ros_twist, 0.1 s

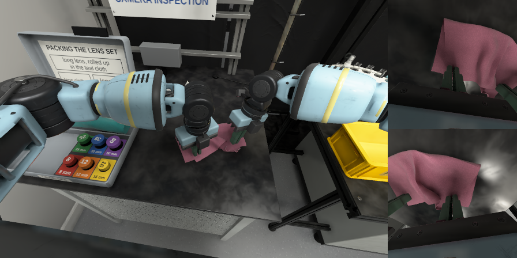R 546 -83 17, -13 20 -97, 55 -80 -24, 4. L 484 41 15, 0 0 -100, 57 -82 0, 4. Base. Head 8 50. Camera 205 11 459, 64 9 -76, 14 -99 0

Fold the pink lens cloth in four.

right_twist: {linear: {x: 0.000, y: 0.000, z: 0.000}, angular: {x: 0.00, y: 0.00, z: 0.00}}
right_gripper: {position: 0.007}
left_twist: {linear: {x: -0.018, y: 0.033, z: -0.003}, angular: {x: 0.00, y: 0.00, z: -0.18}}
left_gripper: {position: 0.007}
cmd_vel: {linear: {x: 0.000, y: 0.000}, angular: {z: 0.00}}
head: {pan: 0.00, tilt: 0.00}
